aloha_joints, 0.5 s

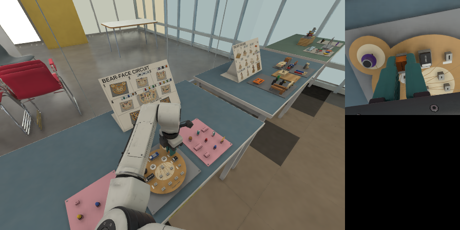R joints -44 57 85 94 -57 -96 -137, 782 -72 48, 0 0 -100, -100 0 0, 14. Torso joints 456. Base. Camera 507 143 584, 57 -47 -67, -63 -78 0
[-0.772, 0.991, 1.487, 1.643, -0.996, -1.677, -2.384, 0.15, 0.456, 0.000, 0.000, 0.000]

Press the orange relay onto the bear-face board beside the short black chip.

[-0.773, 0.983, 1.491, 1.636, -0.987, -1.670, -2.378, 0.31, 0.456, 0.000, 0.000, 0.000]
